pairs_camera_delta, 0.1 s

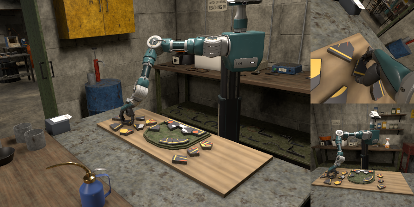R -169 110 1575, 6 94 32, -85 -12 52, 50, tips 15 15 124, 25 83 125, 6 77 125, -10 42 56, -22 41 51. Base. Camera 636, -6 -95 -32

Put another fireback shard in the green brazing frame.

position x=+0 y=-13 z=-6 rotation rx=+0.1 ry=-0.9 rz=-0.5 grip=-15 thumb thumb_x=+3 thumb_y=+38 thumb_z=-11 index index_x=-3 index_y=-22 index_z=-4 middle middle_x=+0 middle_y=-17 middle_z=-6 ring ring_x=+0 ring_y=+2 ring_z=-1 little little_x=+0 little_y=+0 little_z=+0 | base forward=+0 left=+0 turn_left=+0.0
